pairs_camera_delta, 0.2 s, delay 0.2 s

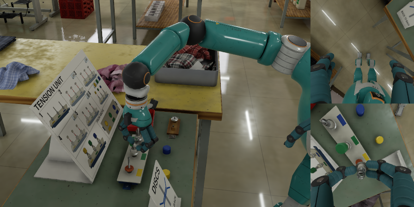R -53 127 967, -1 85 52, 79 33 -52, 18, tips 0 -20 130, 12 16 131, -12 15 131. L 348 115 677, 0 85 52, -63 -41 66, 126, tips 0 75 145, 12 -74 147, -12 -74 147. Camera 734, 0 -85 -52

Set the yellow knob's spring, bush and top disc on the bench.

R: position x=+70 y=-12 z=+28 rotation rx=+0.0 ry=+0.1 rz=-0.2 grip=-15 thumb thumb_x=+0 thumb_y=+6 thumb_z=-3 index index_x=+0 index_y=-5 index_z=-2 middle middle_x=+0 middle_y=-4 middle_z=-1 | L: position x=+0 y=+0 z=+0 rotation rx=+0.0 ry=+0.0 rz=+0.0
